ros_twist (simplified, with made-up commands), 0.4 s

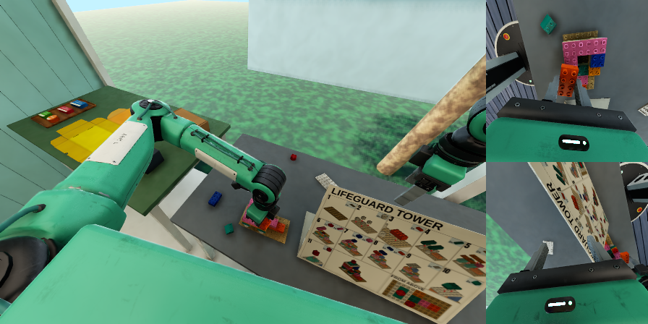R 451 -323 320, 0 -1 -100, -84 54 -1, 80. L 364 19 132, 0 0 -100, 91 -41 0, 30. Base. Head 15 48. Camera 132 18 669, 64 17 -74, 26 -97 0

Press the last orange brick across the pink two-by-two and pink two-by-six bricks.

right_twist: {linear: {x: 0.000, y: 0.000, z: 0.000}, angular: {x: 0.00, y: 0.00, z: 0.00}}
right_gripper: {position: 0.080}
left_twist: {linear: {x: 0.000, y: 0.000, z: 0.000}, angular: {x: 0.00, y: 0.00, z: 0.00}}
left_gripper: {position: 0.000}
cmd_vel: {linear: {x: 0.060, y: -0.097}, angular: {z: 0.466}}
head: {pan: 0.00, tilt: 0.00}
